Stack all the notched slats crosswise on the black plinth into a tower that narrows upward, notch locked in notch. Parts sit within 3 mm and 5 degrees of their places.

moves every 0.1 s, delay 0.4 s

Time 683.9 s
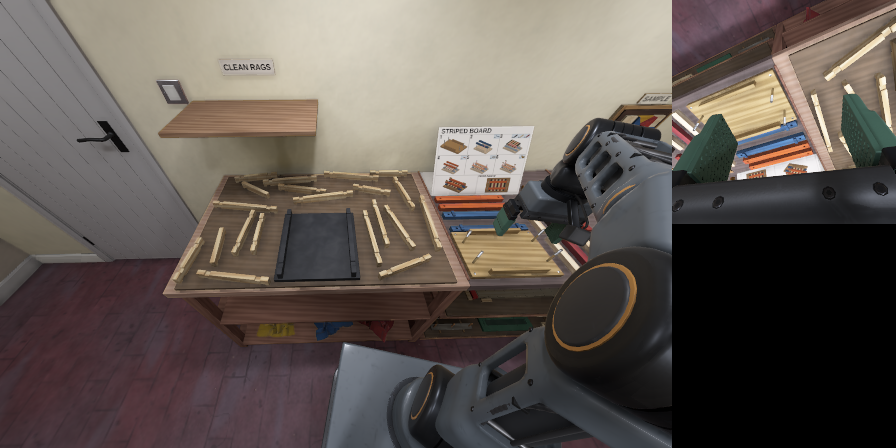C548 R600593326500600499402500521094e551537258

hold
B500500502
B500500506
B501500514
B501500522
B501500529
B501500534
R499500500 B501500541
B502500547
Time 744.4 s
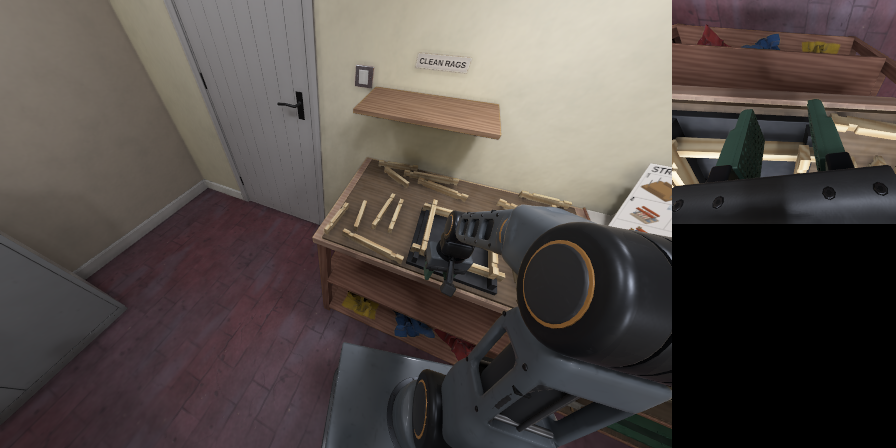C548 R570642327500600499402500519041e551538266

B514501541
B508500525
B504500509
R501500499 B505500492
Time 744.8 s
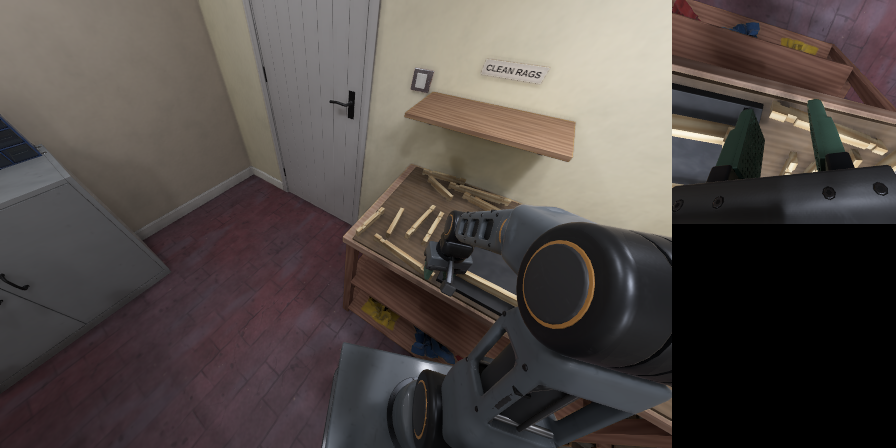C548 R570642327500600498402500519041e551538266

B510500476
B516499461
R501500501 B522499448
B527498438
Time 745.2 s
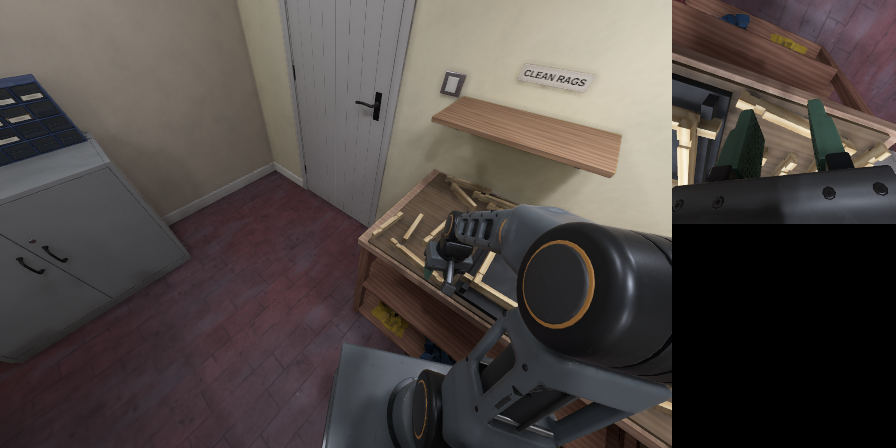C548 R570642327500600498402500519041e551538266

R501500500 B532498430
R501500501500501500500 B534498425
R501500500 B534498425
B533498425
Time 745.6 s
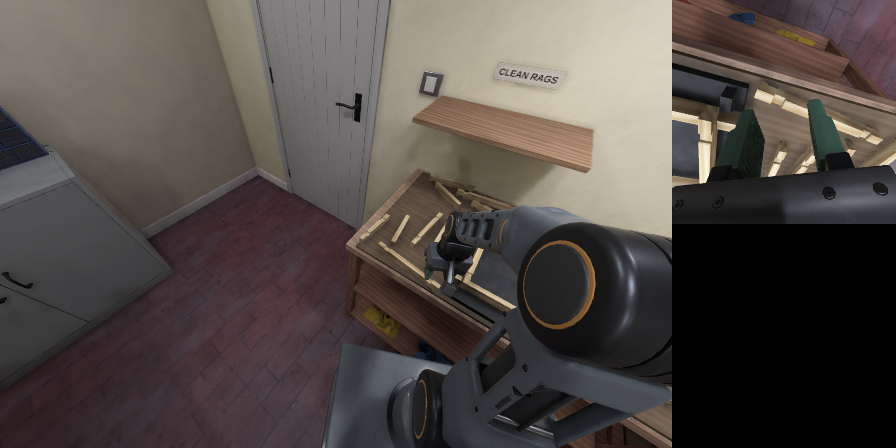C548 R570642327500600499402500519041e551538266

B532498429
B528498438
B523499450
B517499463
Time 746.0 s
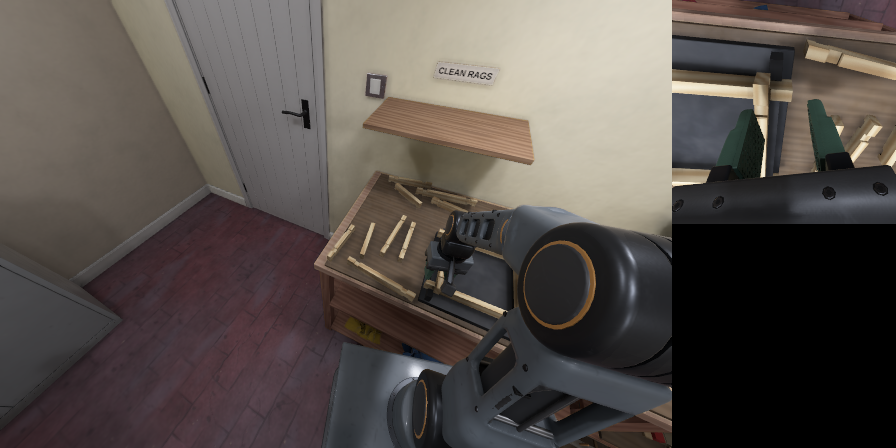C548 R570642327500600499402500520041e551538266

R499500500 B511499477
hold
R499500500500499500500
hold
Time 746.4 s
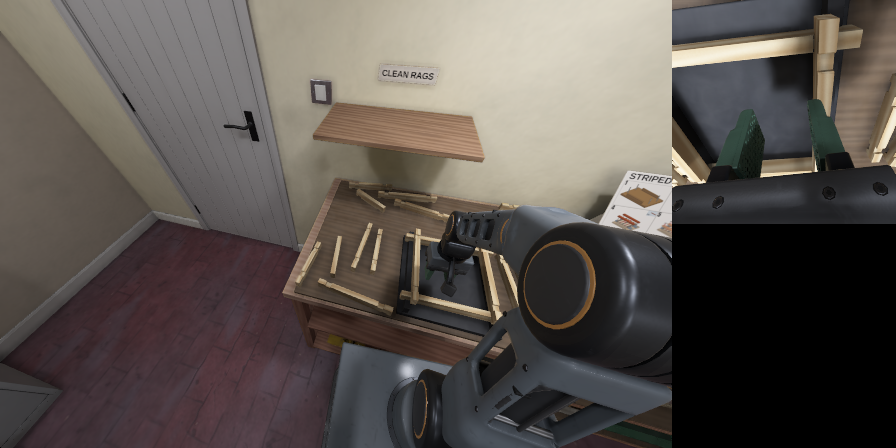C548 R570642327500600499402500520041e551538266

hold
hold
hold
B501500499
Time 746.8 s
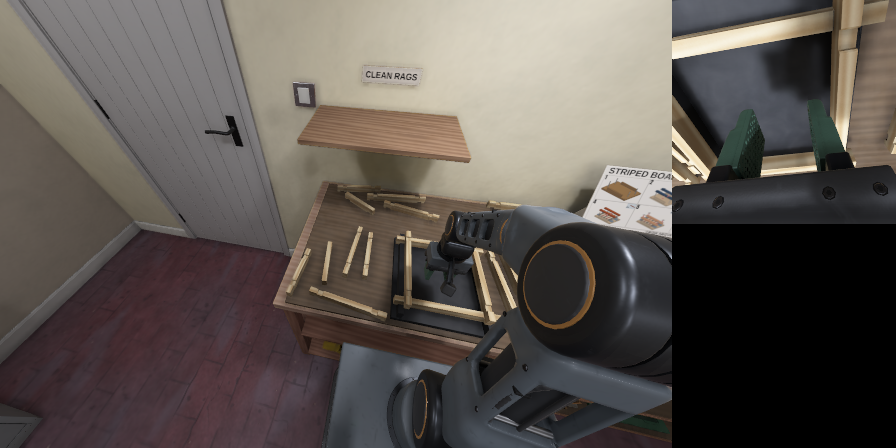C548 R570642327500600499402500519041e551538266

B506500497
B511500494
B511500494
hold
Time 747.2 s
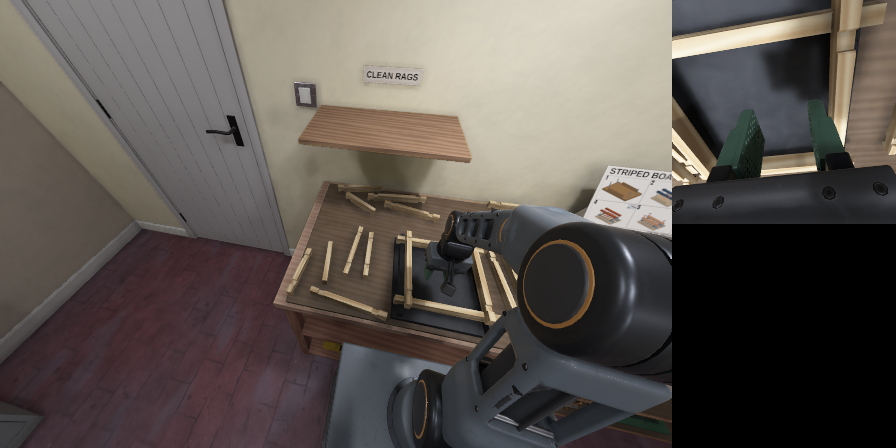C548 R570642327500600499402500519041e551538266

hold
hold
hold
R500487503501495499460
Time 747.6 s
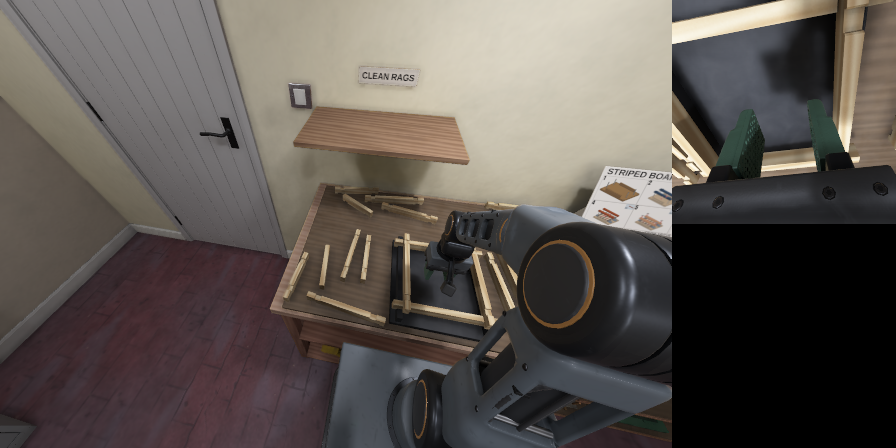C548 R570642327500600498402500519041e551538265

R499474507503490497500
R495474519505486496500
R492483531505484496500
R490496540505483495500
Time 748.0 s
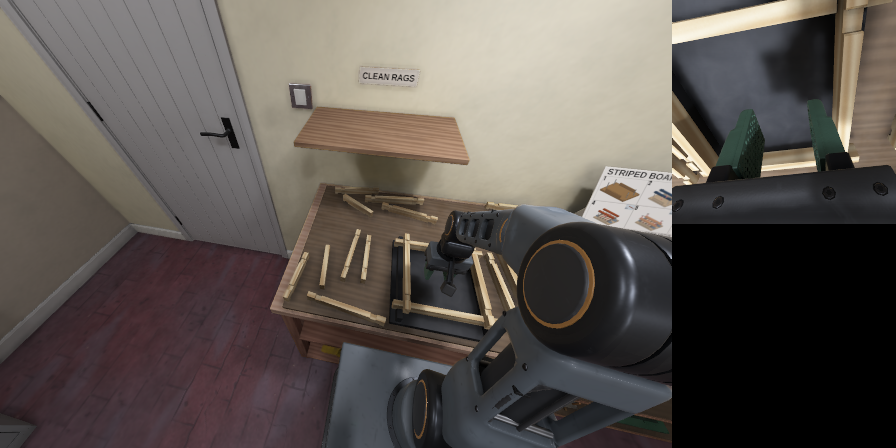C548 R570642327500600498402500518041e551538266

R489506543505482494500
R489511544505482494500
R490513544505483495500
R490512543506483495500
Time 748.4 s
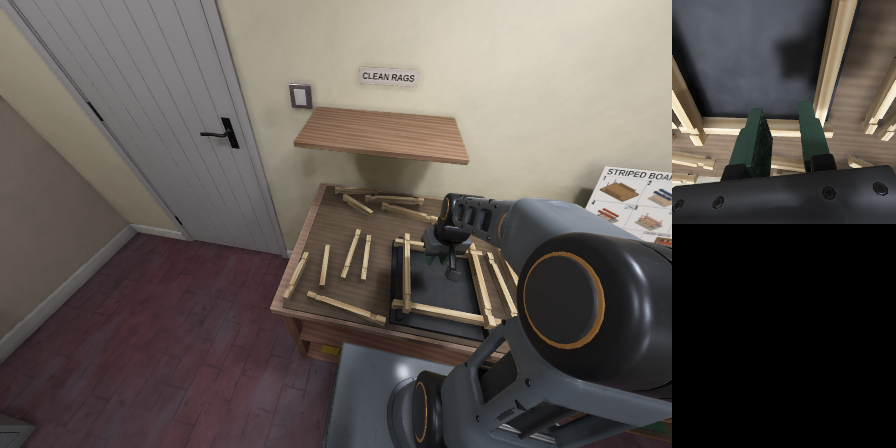C548 R568633337505600506400505498022e549538264

R490512544506483494500
R490512544506482493500
R490513545506482494500
R491512545506483494500
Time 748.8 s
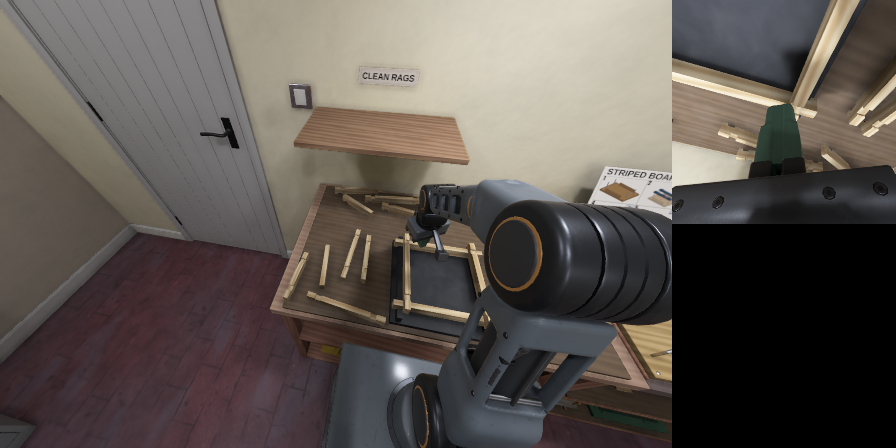C548 R563637355511598514405514473000e550541276

R492512545506483494500
R493512544507483493500
R495512545507483493500
R497512546507483494500
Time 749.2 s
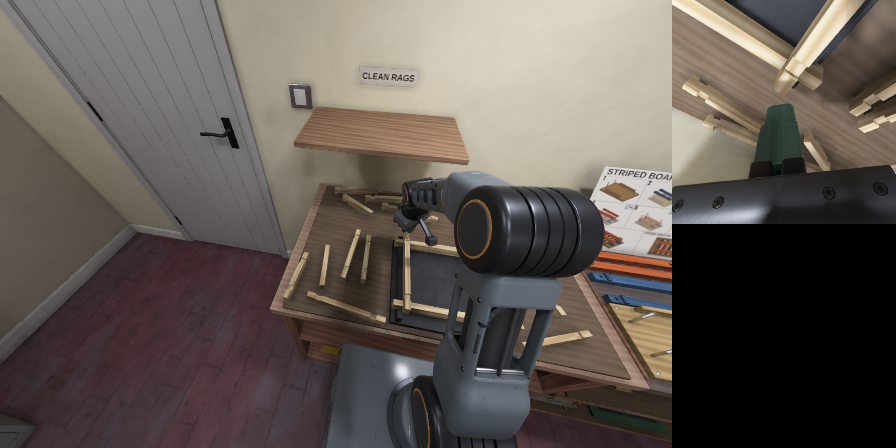C548 R559642374514596525416525452000e549547289

R499513546507483494500
R502513545507483493500
R504512546507483493500
R507512546507483493500
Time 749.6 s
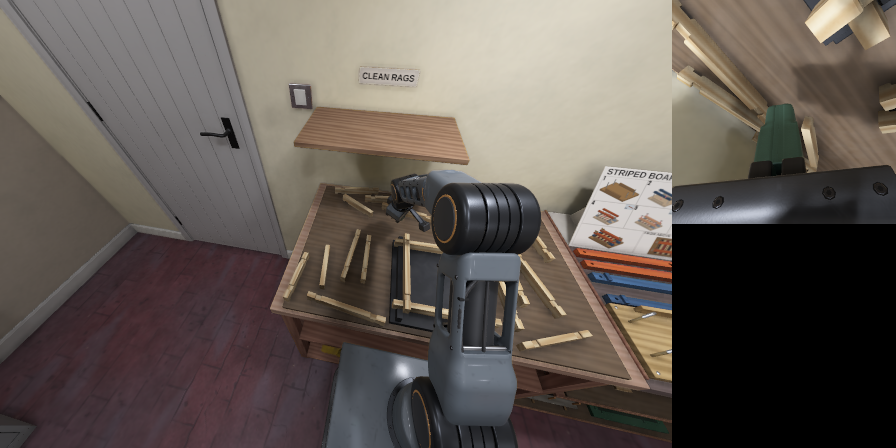C548 R556646392516592537433537436000e547555301

R510512545507484493500
R512512545508484493500
R512512545508484493500
R512511544508484493500
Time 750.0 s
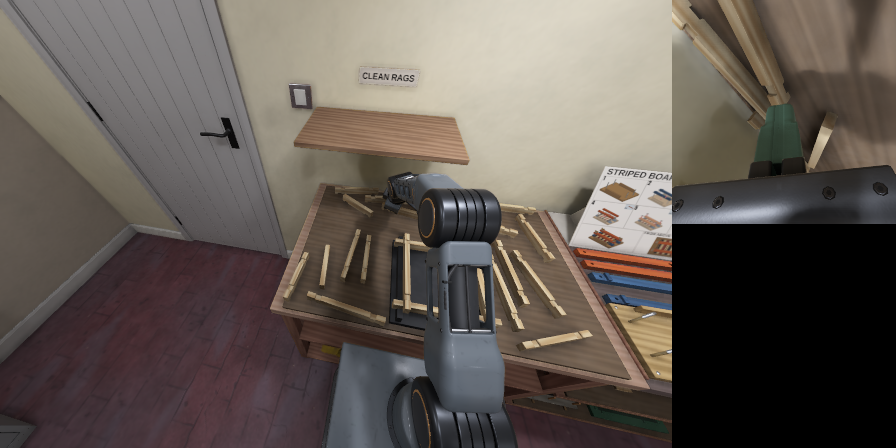C548 R557651411513587548454549426000e548566312

R512511541508486493500
R511510535507488495500
R509508527505491496500
R506504515
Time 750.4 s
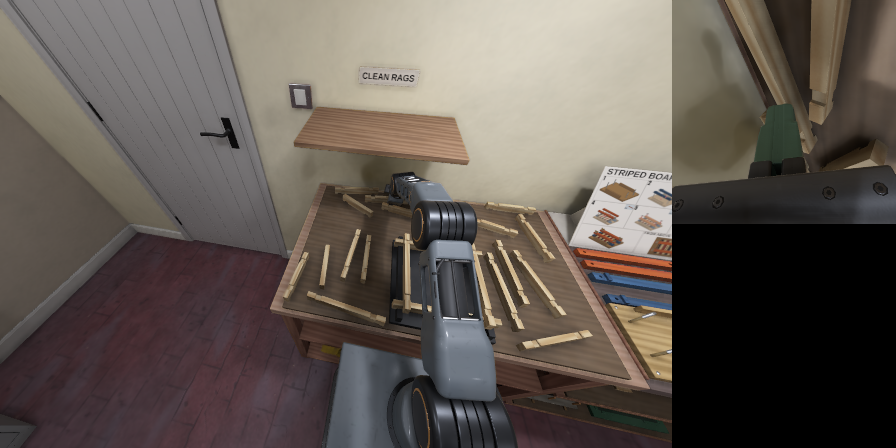C548 R561656430509580559478560423000e551581322

R503502505
R501500501501500500500
R501500500
hold
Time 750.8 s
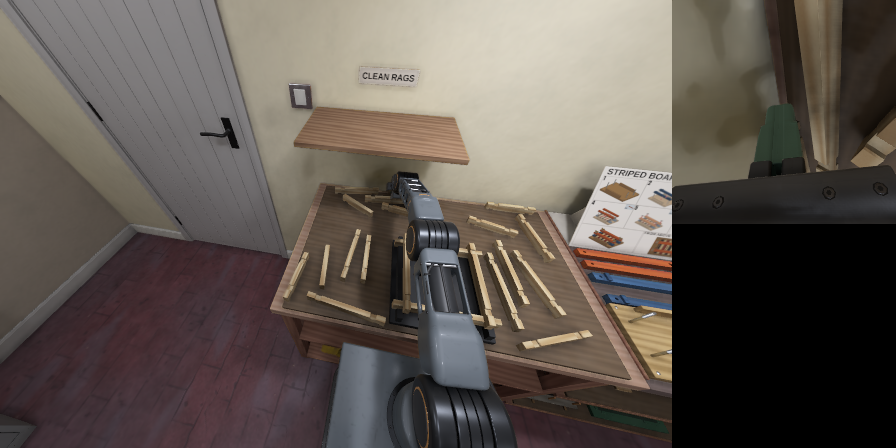C548 R564660443505575566494566426000e554602328

hold
R500506500
R501511500499500500500
R501513500498500500500
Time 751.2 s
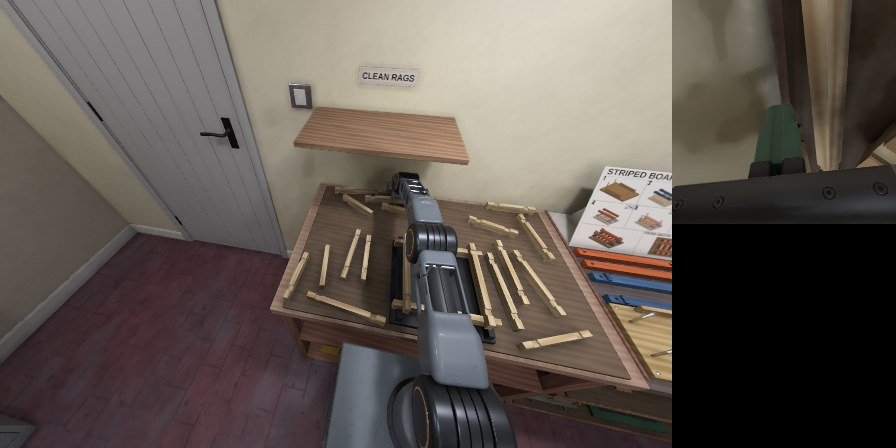C548 R565660444505574567494567426000e554605328

R501510500
R500508499
R500506499
R500503498499500500500
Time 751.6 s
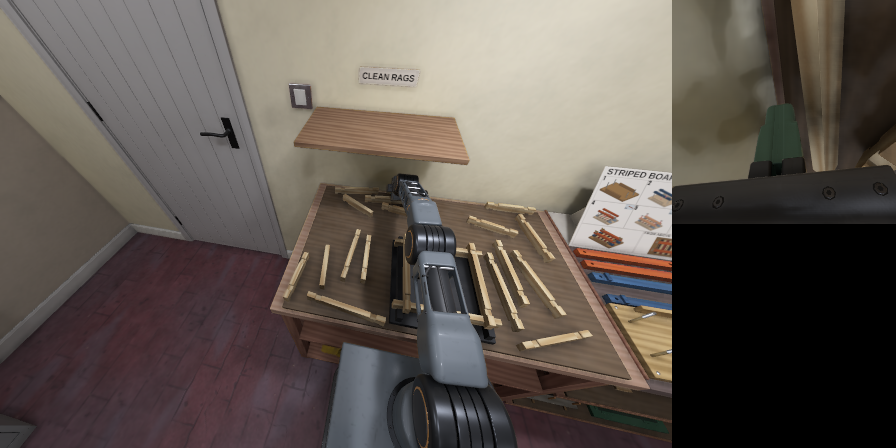C548 R565663444505575566494566425000e554607329

R499502495498500500500
R499502492496500500500
R499502491495500500500
R500502491496500500500
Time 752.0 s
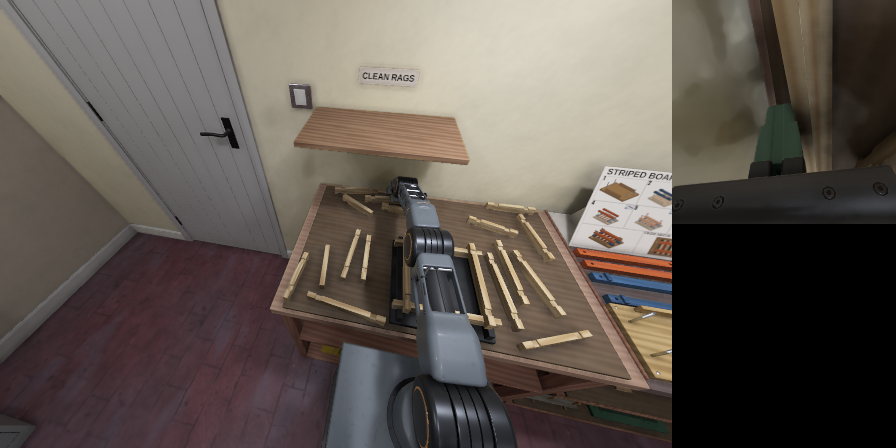C548 R565666444505575566494566425000e555610329

R500500492496500500500
R500495495
R500489499
R500481500
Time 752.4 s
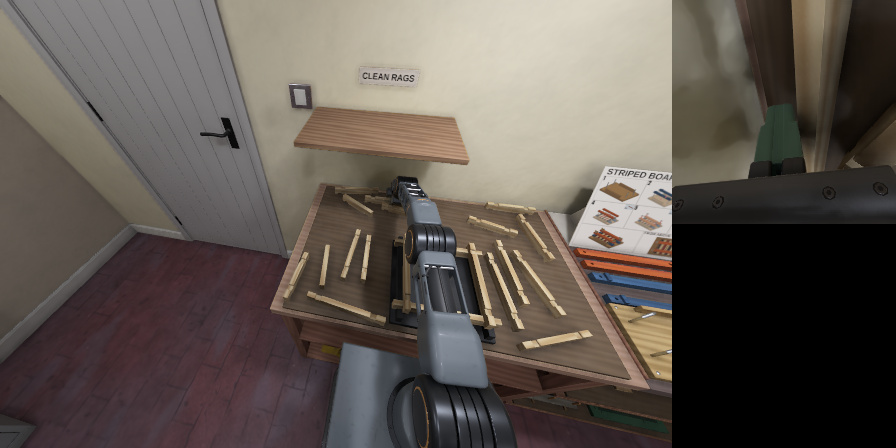C548 R565666441505579562494562422000e554606329

R500476500
R500482500
hold
R500500500
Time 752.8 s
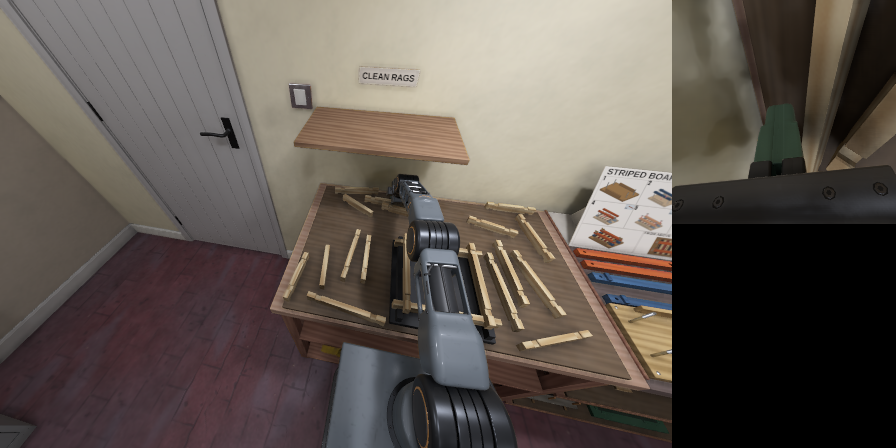C548 R565664439505580559494560420000e554602328

hold
hold
R500500500
Re500503499
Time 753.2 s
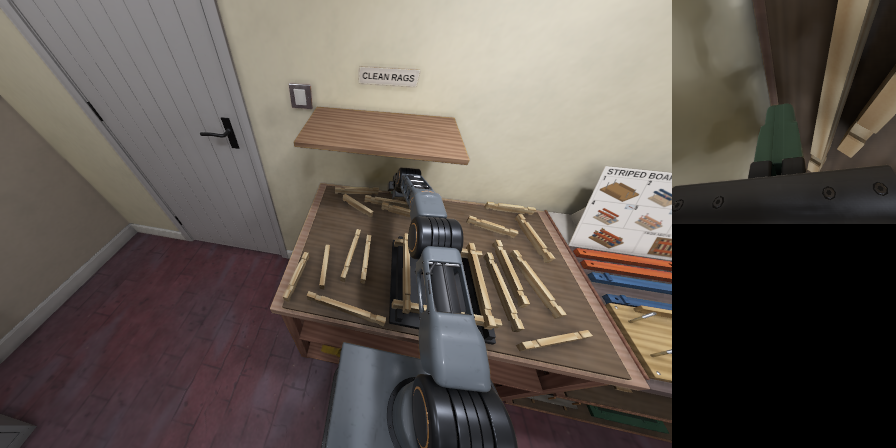C548 R565658439505580559494560420000e554599327

hold
Re500506499
Re500508498
R500499500e500511498
Re500511498
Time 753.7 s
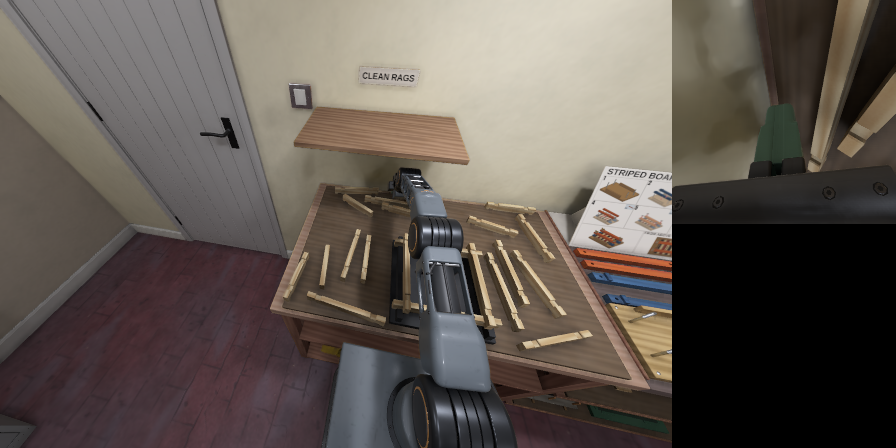C548 R565657439505580559494560420000e554598327

Re500513498
Re500514498
Re500515498
Re500516498
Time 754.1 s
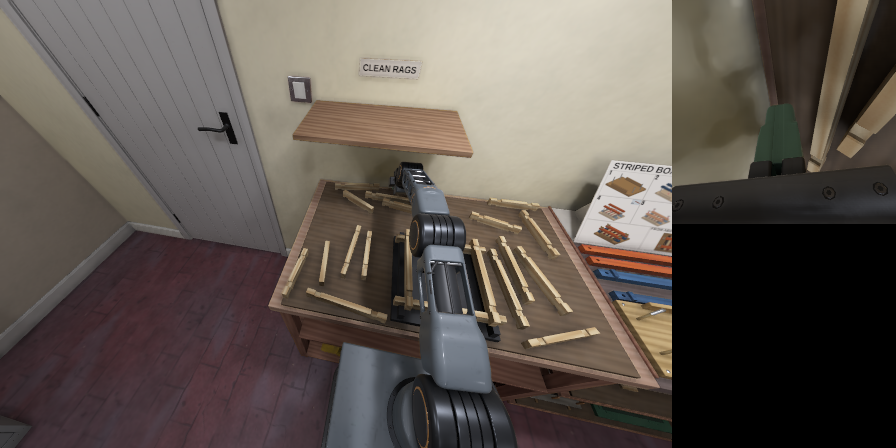C548 R565651439505580559494560420000e554595327

R500500500e500516499
Re500515499
Re500514499
Re500513499
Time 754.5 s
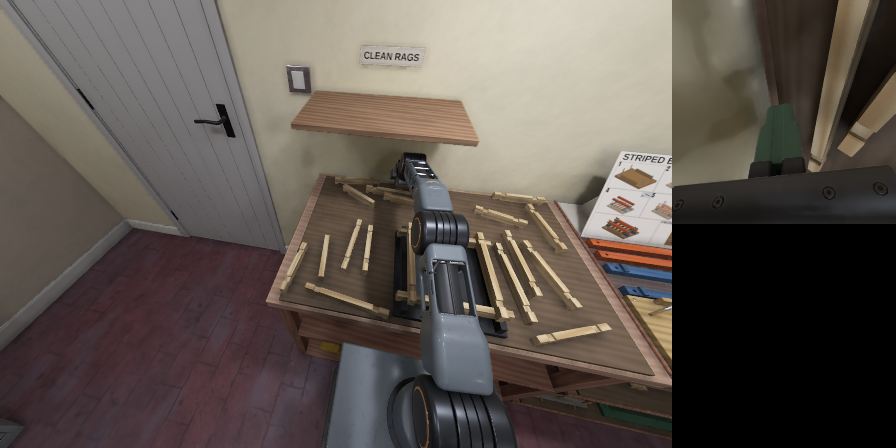C548 R565642439505580559494560420000e554592326

R500500500e500511500
R500501500e500508500
hold
hold
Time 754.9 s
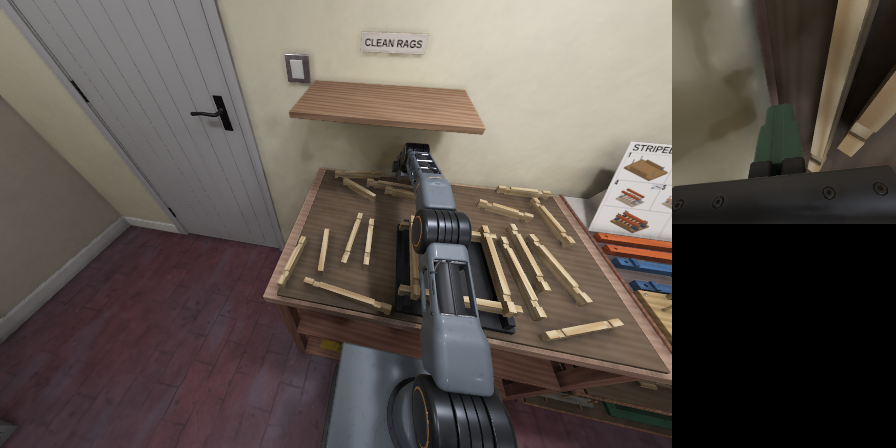C548 R565634439505580559494560420000e554591325

R500500500
hold
hold
R504497491495502501531
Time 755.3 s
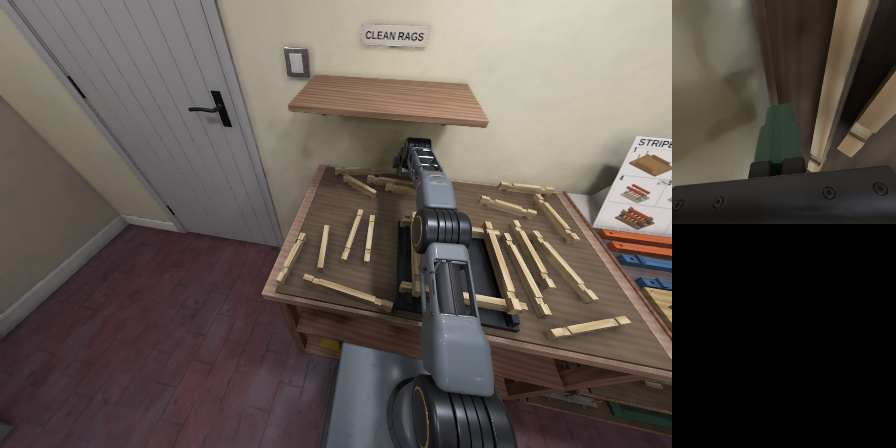C548 R565631439505580559494560420000e554590325

R509496483489505502500
R515500477486508502500
R517509476485509502500
R518508475486510502500
R518504476488512502500
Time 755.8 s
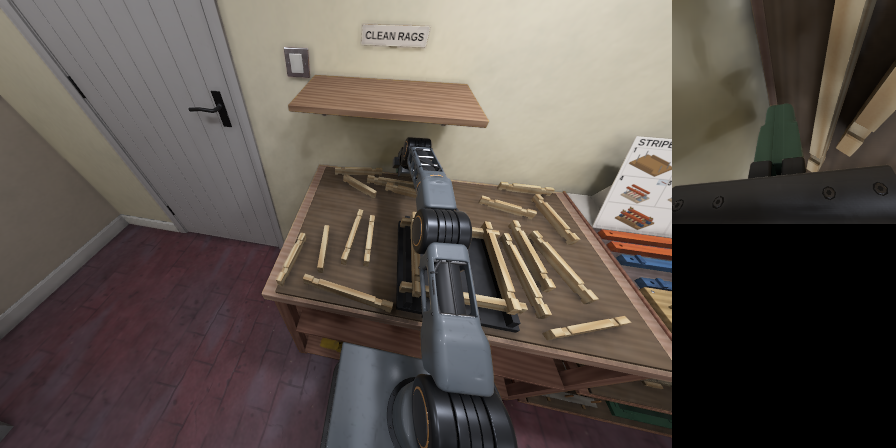C548 R565631438505582557493557418000e554590325

R517501479493514501500
R517500481498514501500
R515502479500511500500
R511505477501506500500
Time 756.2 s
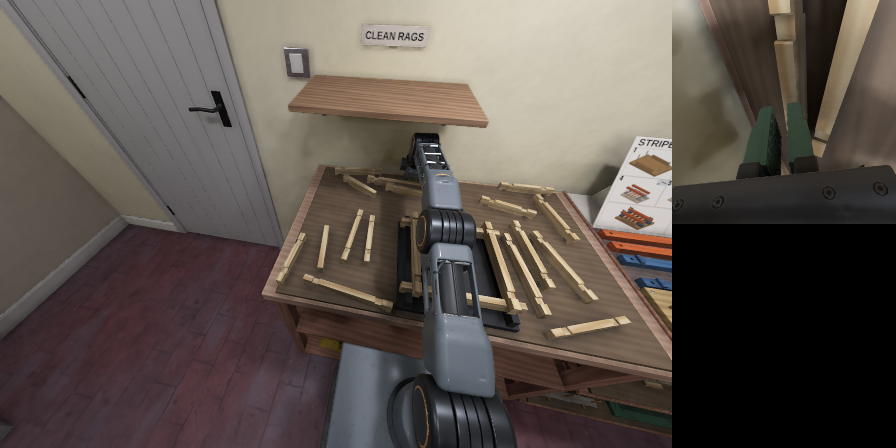C548 R572632428509592539481540410015e557590325

R505505484
hold
hold
hold
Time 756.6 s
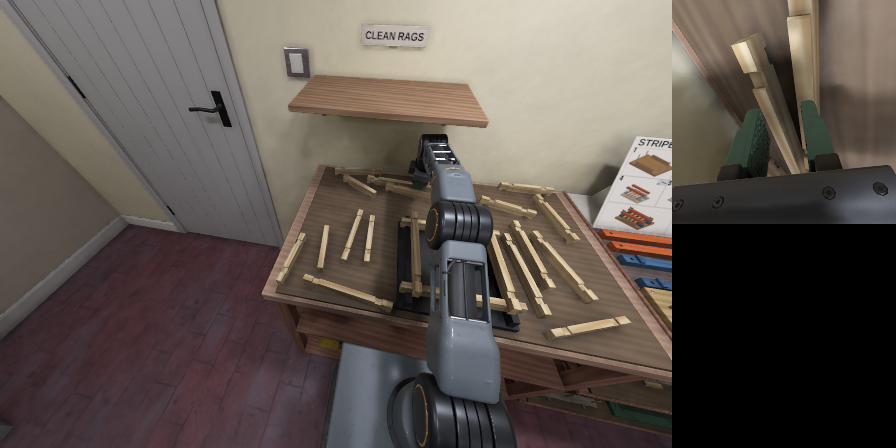C548 R579633419514594532463535414031e558580320

R499507500500501500500
R499516501
R500519503
R501517504
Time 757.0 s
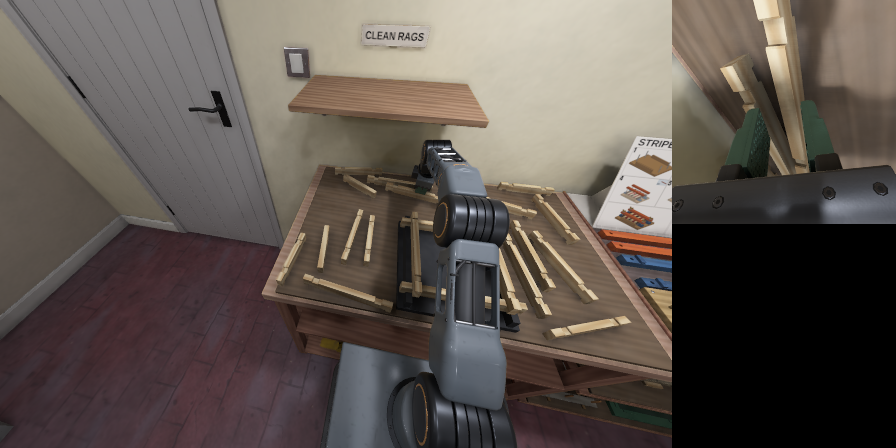C548 R580634415514594532462535414031e558574317

R502514504
R502511504
R501507502
hold
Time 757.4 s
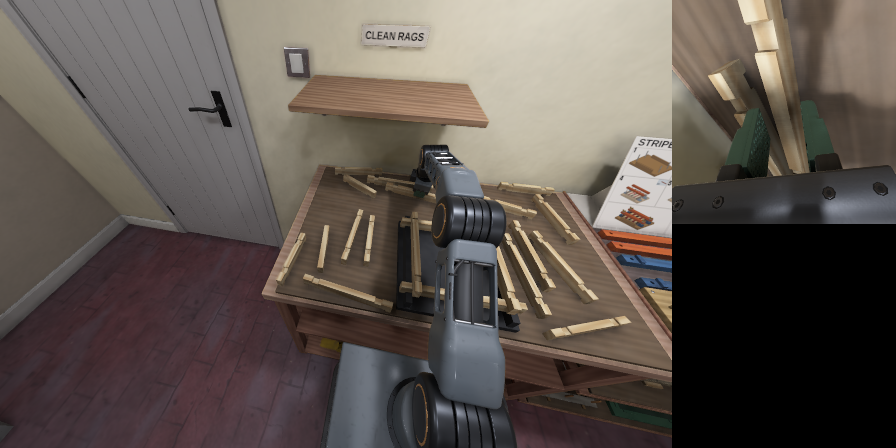C548 R580639416514594532461535415031e558576318

hold
hold
R500500500500500500469
hold
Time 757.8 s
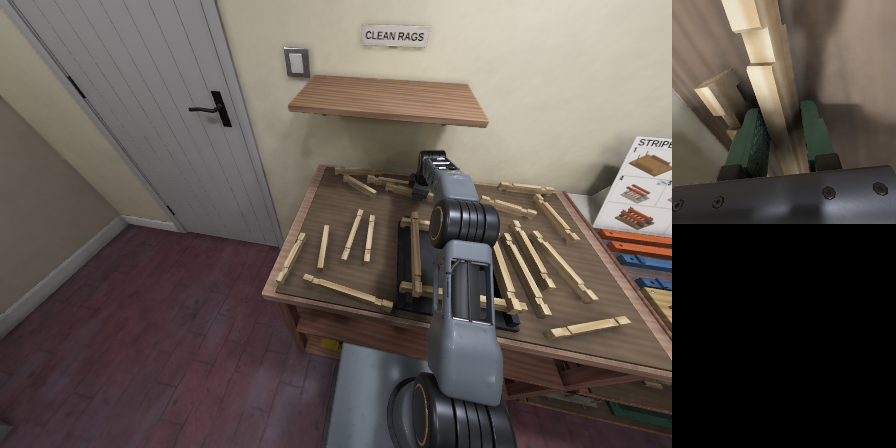C548 R580644417514594532461535415031e559579320

hold
hold
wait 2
R500501500
R500491499497498501500
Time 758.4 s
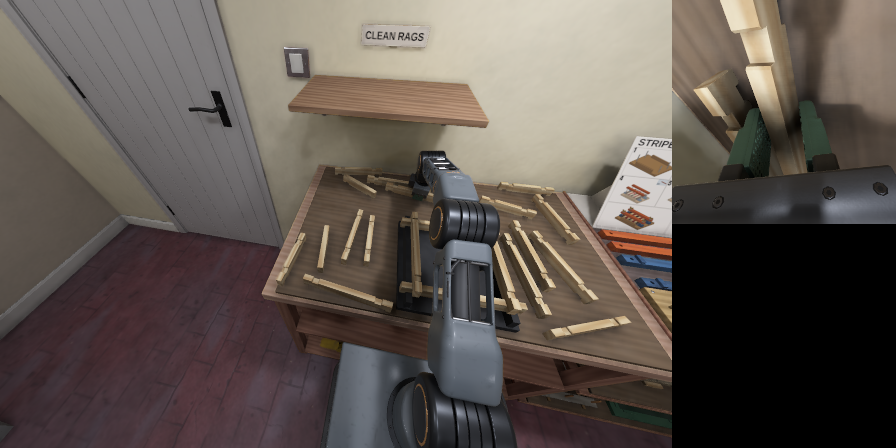C548 R580644417514594532461535415024e559579320

R501480495494496502500
R506480483492495503500
R510490469490494504500
R512500458488492505500
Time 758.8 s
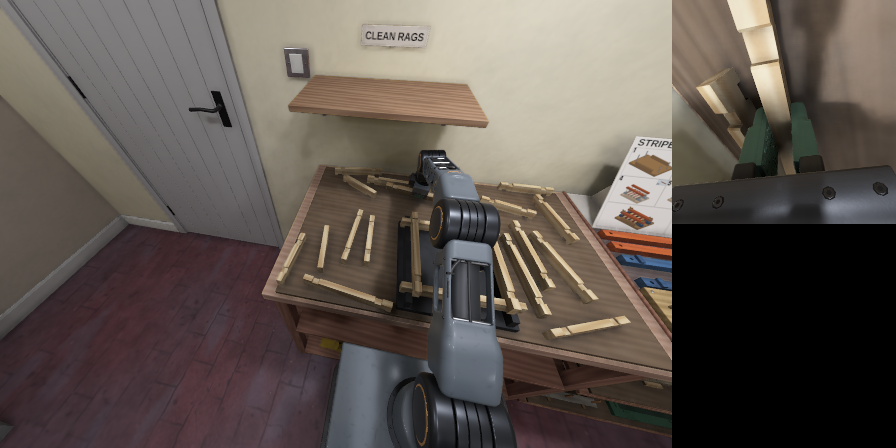C548 R580643417515594532461535415015e559579320

R512504453487492504500
R510497453487492503500
R506488457488493503500
R503487466490495503500
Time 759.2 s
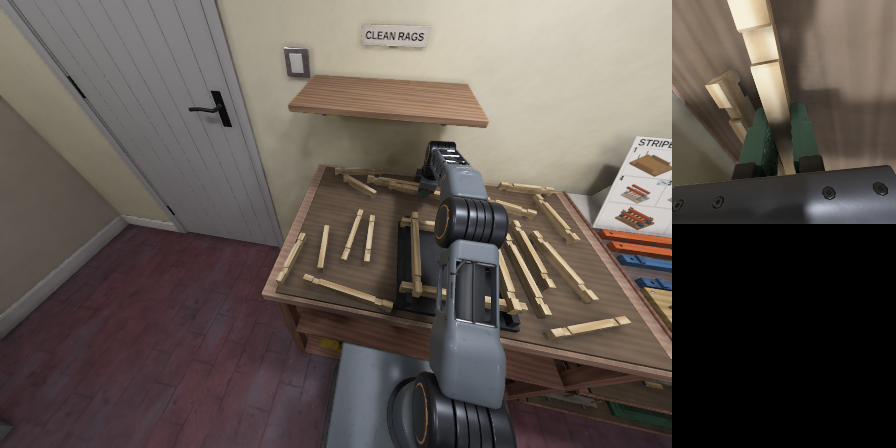C548 R583637410509597523466524409015e561576317

R502494475493497502500
R501499486
hold
R500499500
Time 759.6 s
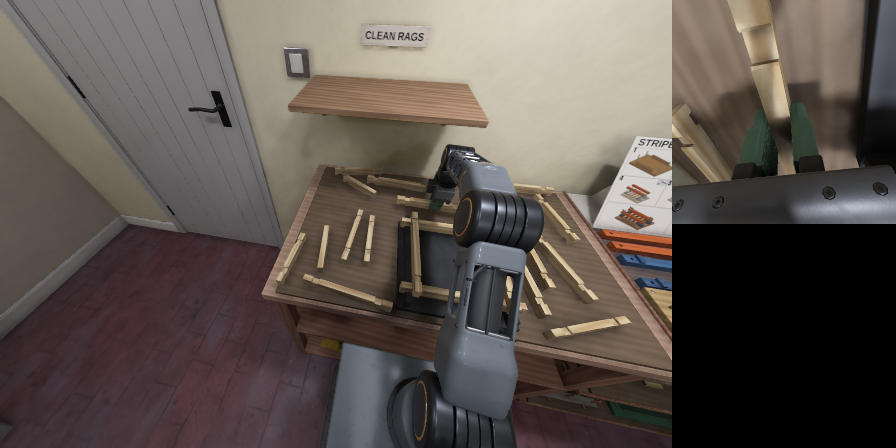C548 R586635391502600506476506403015e563566310

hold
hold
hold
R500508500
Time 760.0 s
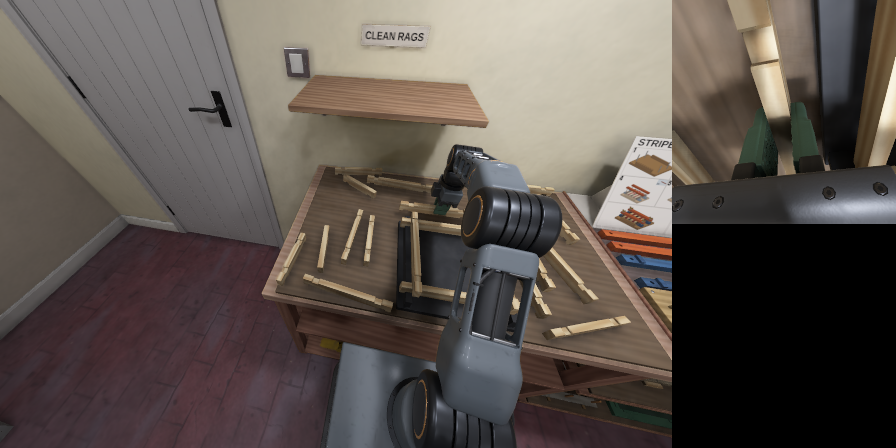C548 R587634384500600500479500402015e563562307

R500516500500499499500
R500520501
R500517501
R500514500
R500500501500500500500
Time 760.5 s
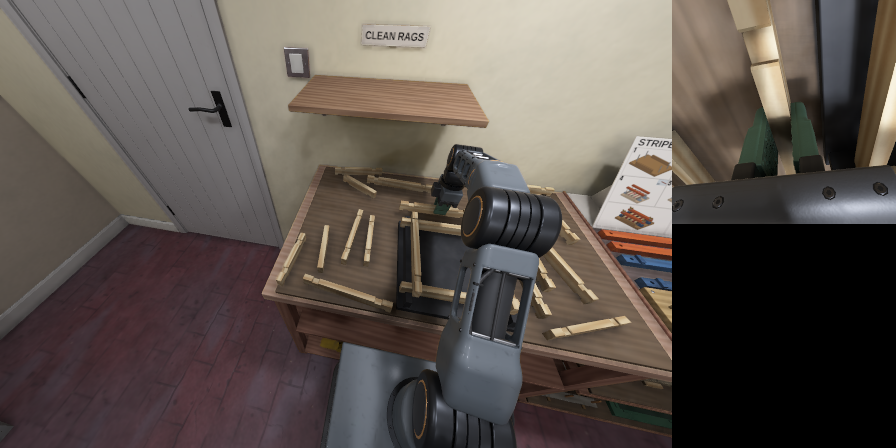C548 R587635385500600500479500402015e563563307

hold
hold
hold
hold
